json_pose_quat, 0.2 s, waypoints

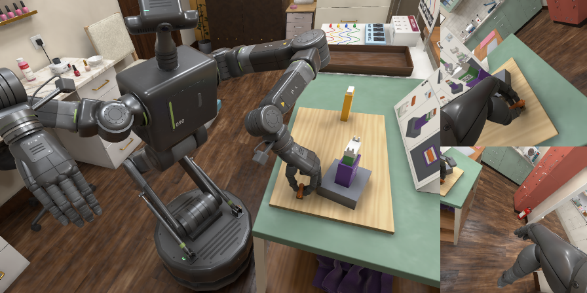R 306 -413 1092, 0 0 -100, 100 0 0, 96, tips 15 -12 123, 21 106 124, 4 106 125, -13 107 122, -28 104 102. L 525 22 885, 0 0 -100, -92 -40 0, 8, tips 15 -34 124, 24 -58 125, 6 -58 125, -10 -40 63, -21 -39 56. Base. Camera 767 -435 1466, -59 49 -64, 70 70 -11
{"right": {"position": [0.306, -0.413, 1.092], "rotation": [0.001, -0.707, -0.707, 0.000], "gripper": 0.096, "thumb": [0.015, -0.012, 0.123], "index": [0.021, 0.106, 0.124], "middle": [0.004, 0.106, 0.125], "ring": [-0.013, 0.107, 0.122], "little": [-0.028, 0.104, 0.102]}, "left": {"position": [0.525, 0.022, 0.885], "rotation": [0.002, -0.837, 0.548, 0.000], "gripper": 0.008, "thumb": [0.015, -0.034, 0.124], "index": [0.024, -0.058, 0.125], "middle": [0.006, -0.058, 0.125], "ring": [-0.010, -0.040, 0.063], "little": [-0.021, -0.039, 0.056]}, "base": [0.000, 0.000, 0.000]}

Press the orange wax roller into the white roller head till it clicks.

{"right": {"position": [0.306, -0.413, 1.093]}, "left": {"position": [0.526, 0.022, 0.919], "rotation": [-0.005, -0.832, 0.555, -0.005], "gripper": 0.000, "thumb": [0.017, -0.051, 0.118], "index": [0.023, -0.049, 0.122], "middle": [0.005, -0.050, 0.122], "ring": [-0.010, -0.040, 0.060], "little": [-0.020, -0.040, 0.055]}}
